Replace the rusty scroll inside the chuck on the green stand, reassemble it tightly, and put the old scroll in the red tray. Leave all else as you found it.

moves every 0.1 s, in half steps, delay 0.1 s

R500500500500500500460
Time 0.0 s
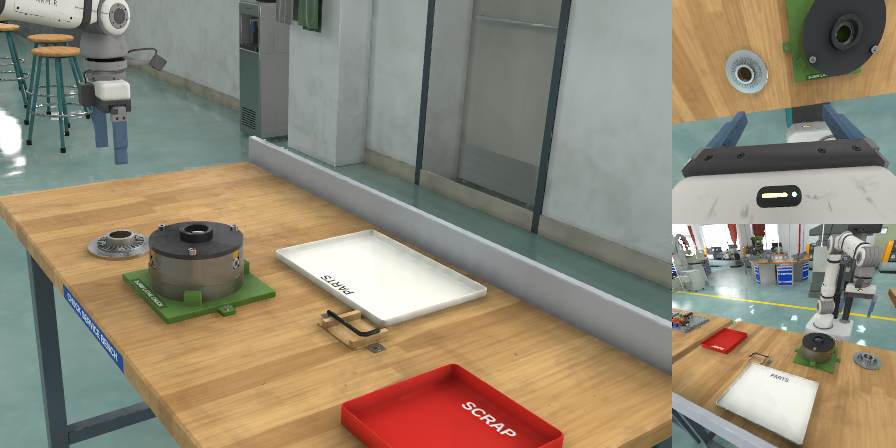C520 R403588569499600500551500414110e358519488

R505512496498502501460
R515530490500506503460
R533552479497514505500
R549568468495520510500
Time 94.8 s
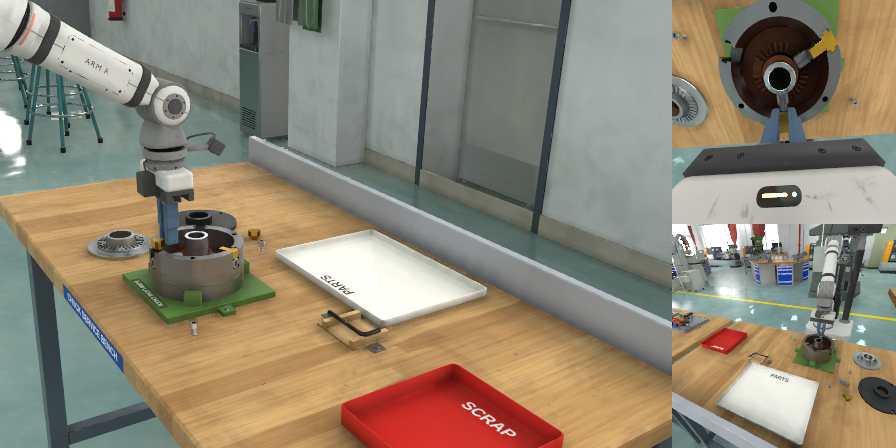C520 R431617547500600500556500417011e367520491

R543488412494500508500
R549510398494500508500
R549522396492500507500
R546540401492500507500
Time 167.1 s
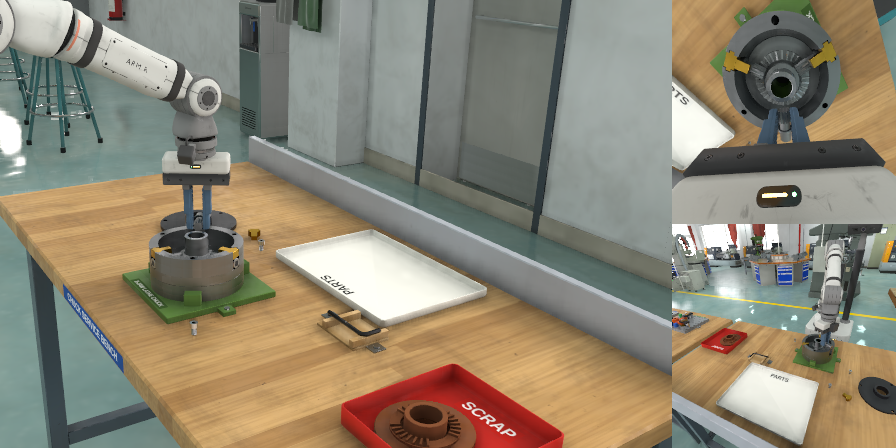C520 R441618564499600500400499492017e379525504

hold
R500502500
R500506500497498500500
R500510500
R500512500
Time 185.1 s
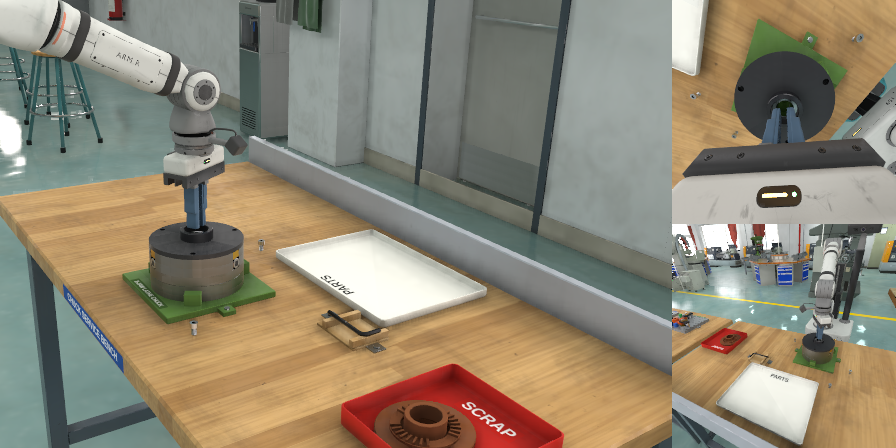C520 R441614555499600500459500409013e376523498

R486488576500462500500
R482502598500450500500
R479514609500446500500
R480534605500448500500
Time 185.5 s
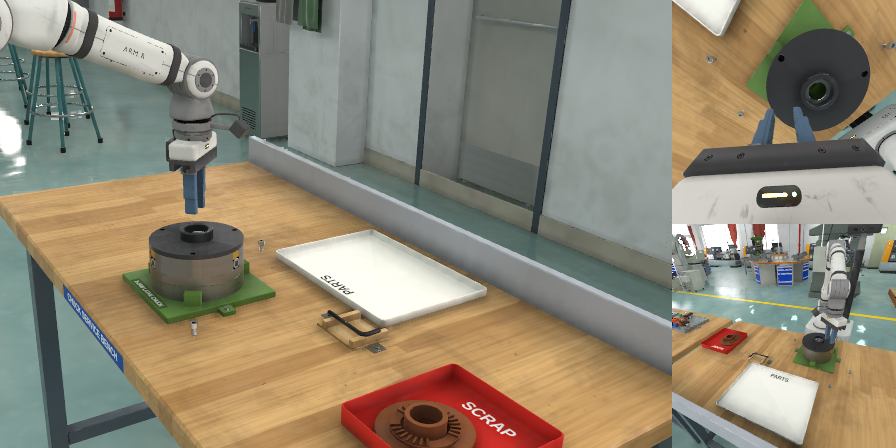C520 R438612572499600500486500401027e378525505

R482560595500452500500
R485576583502458499500
R487578573503464500500
R489566557503470500500
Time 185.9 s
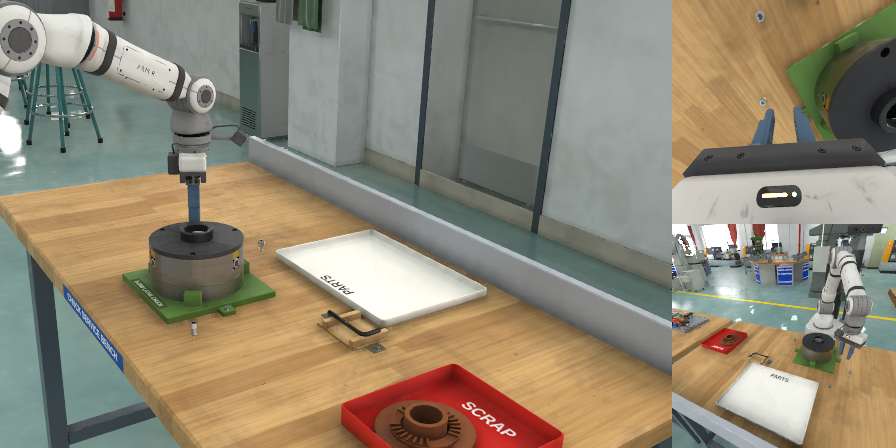C520 R434625591500600499519499402027e383532519

R492550542500478500500
R494530527502486499500
R498512513
hold
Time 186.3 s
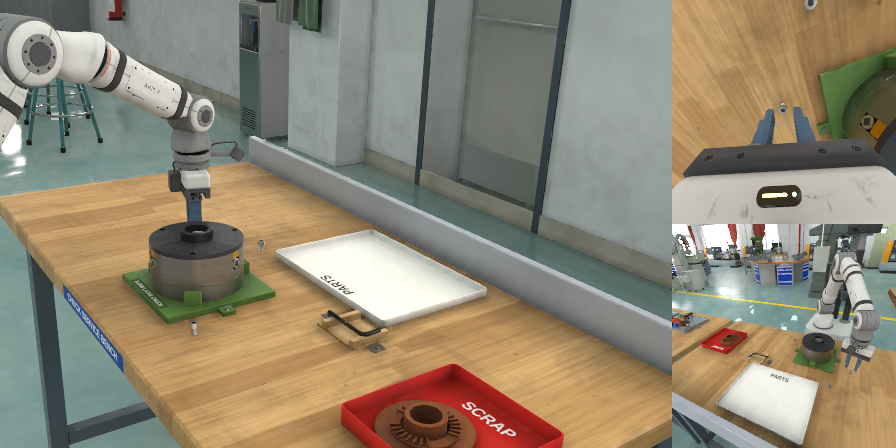C520 R433634599500600500534500406027e385538527

hold
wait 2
R500510500
R497522500
R497528500
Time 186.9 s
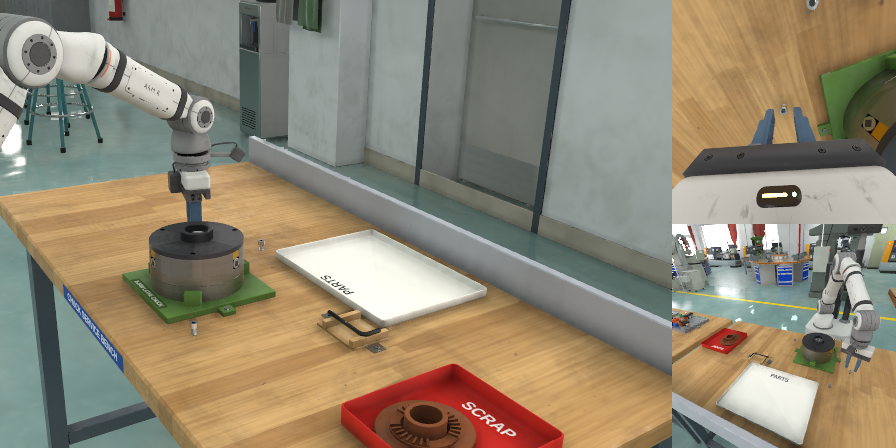C520 R433635599500600500533500406027e386538528

R498524501
R498516501
hold
hold
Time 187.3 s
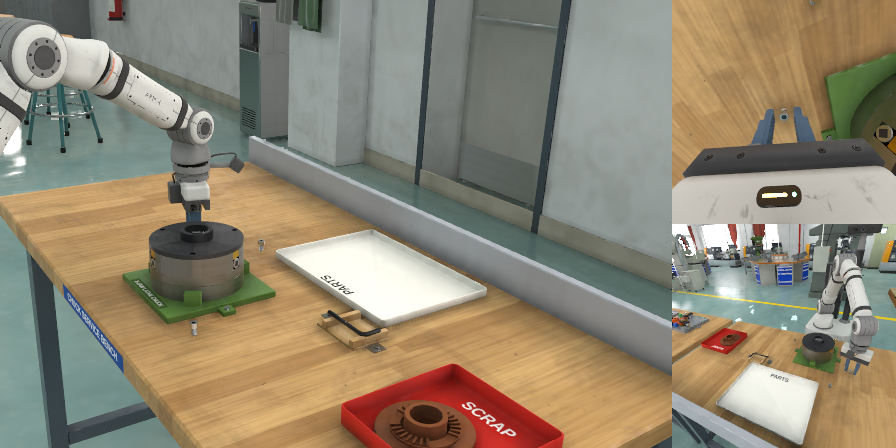C520 R432640599500600500533500406027e386540529

R500498497500500500473
R502500499
R500500500
hold
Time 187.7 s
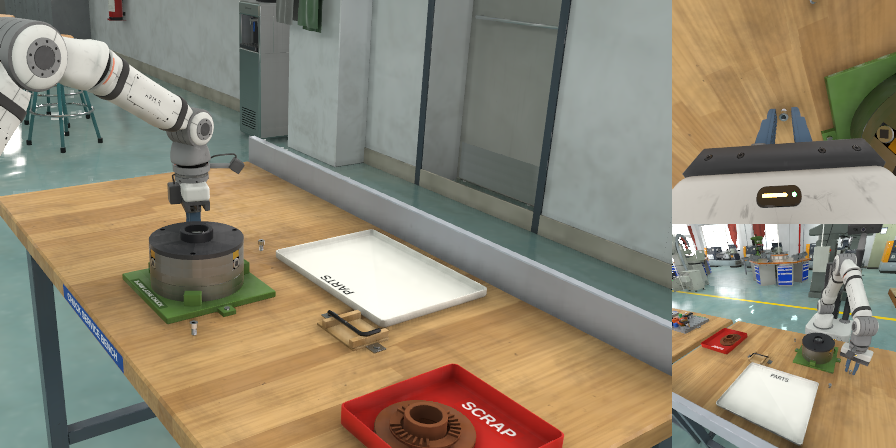C520 R432640599500600500533500406016e386540529

hold
hold
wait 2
R500480500
R499460496
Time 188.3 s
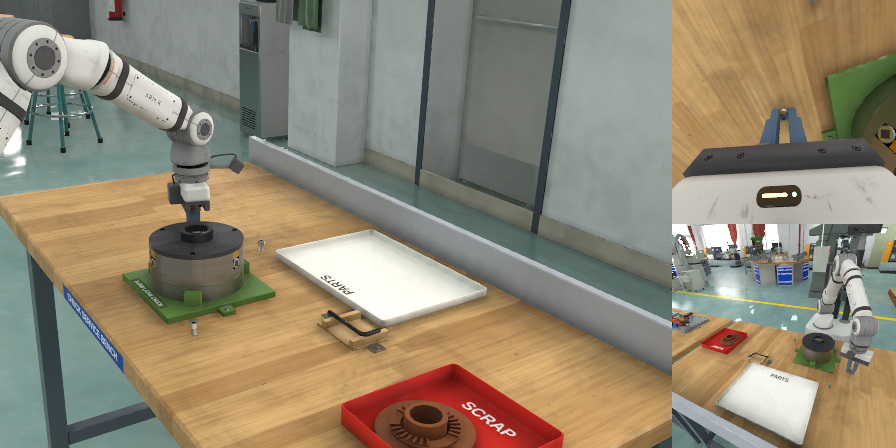C520 R432640599500600500533500406012e386540529

R496438480
R491428460
R489424438
R484426424498500501500
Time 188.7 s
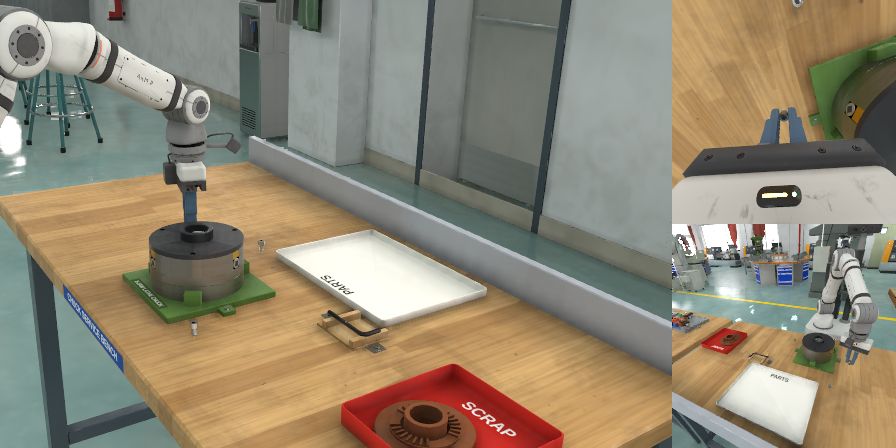C520 R431627593500600501533500406012e383535523

R483432414
R482440410
R480458411
R482476415
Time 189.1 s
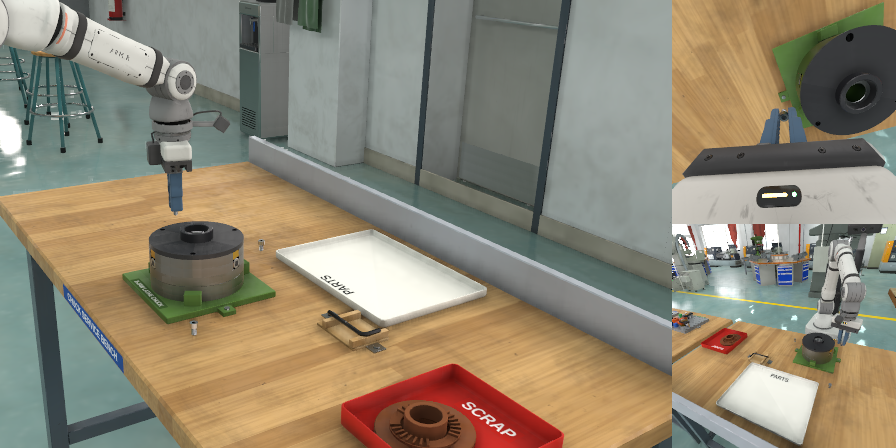C520 R428613575500600501533501406012e375525508

R486492432
R490500453
R495504476
hold
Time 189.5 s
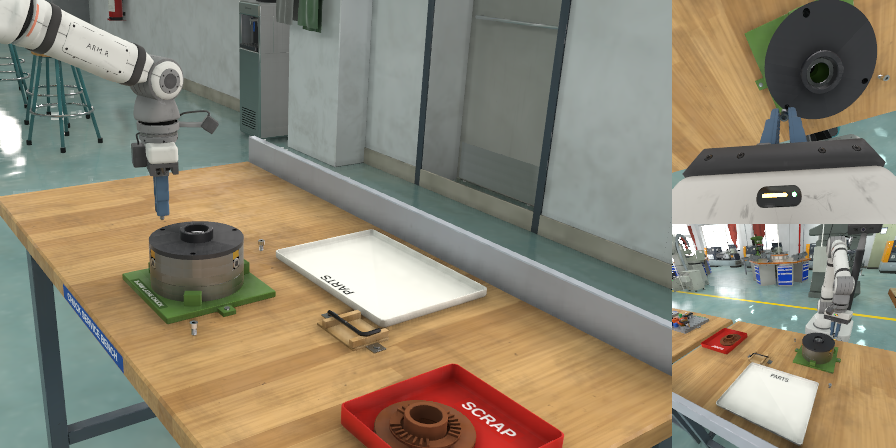C520 R425612563500600500533500406012e369521497

hold
hold
R500506500
R502514499
R502518499
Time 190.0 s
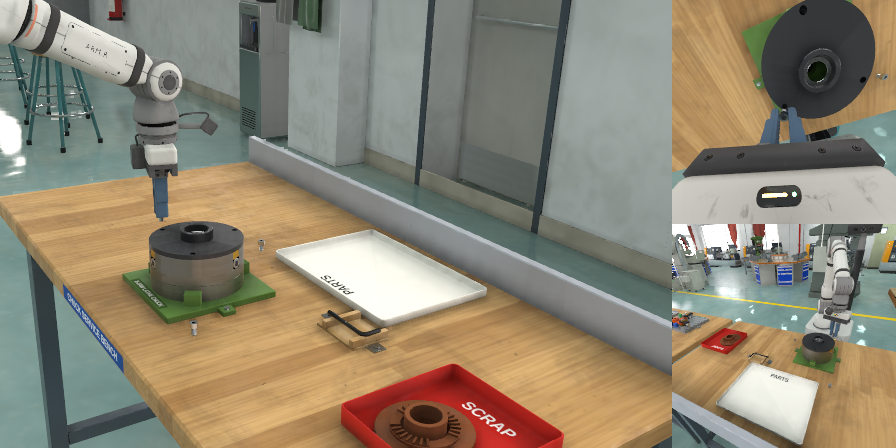C520 R425613562500600500533500406012e368521496

R500516500
R500512500
R500510500
R500508500
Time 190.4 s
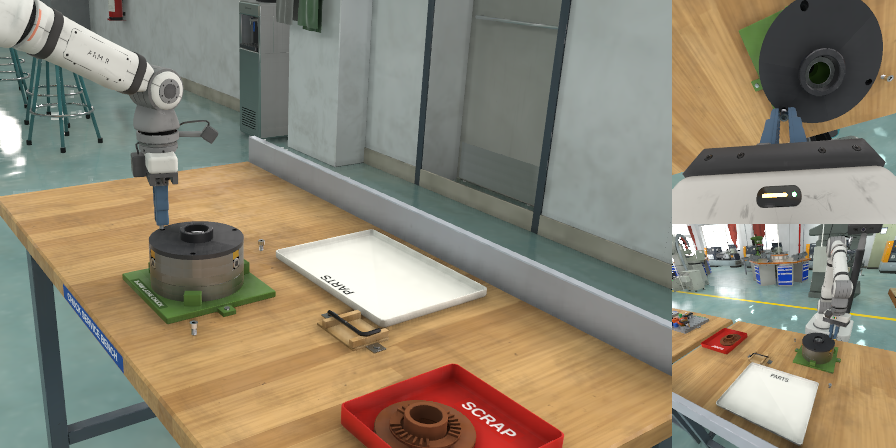C520 R425616562500600500533500406012e369521497

hold
R500500500
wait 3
R500502500
R500504500
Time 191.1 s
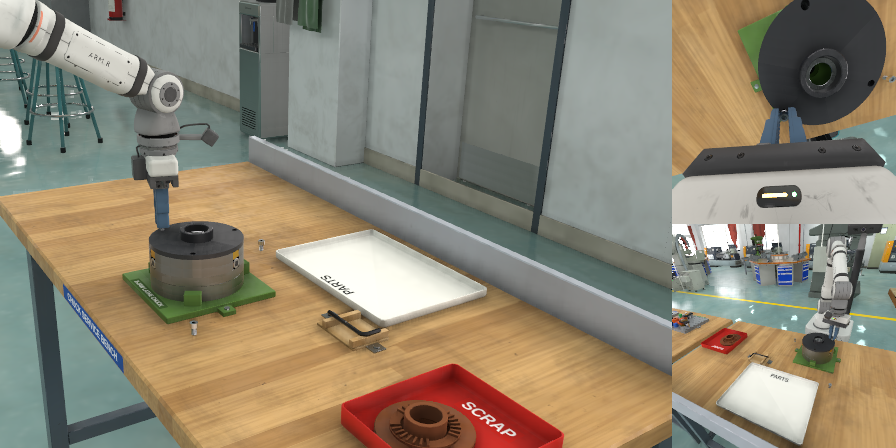C520 R425617562500600500533500406012e369522498

R500506500
R500506500
hold
R500502500500506500500
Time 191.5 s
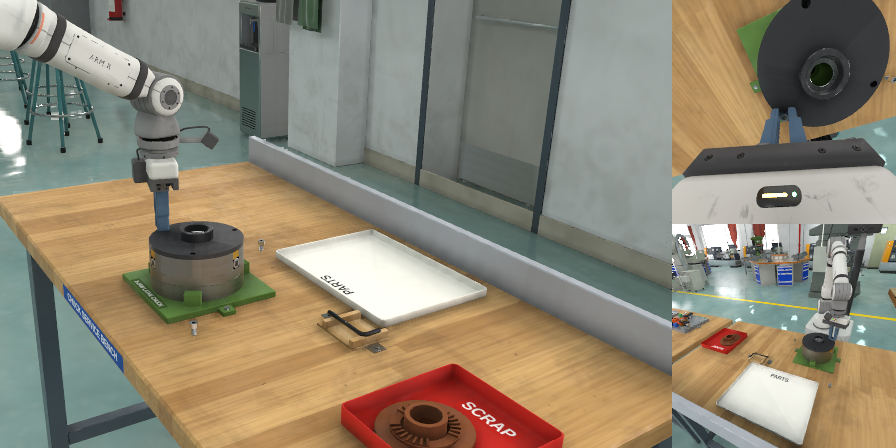C520 R425618562500600500533500406012e370522498

R500502500501538502500
R500502500501574502500
R500502500500594500500
R500500500500590500500
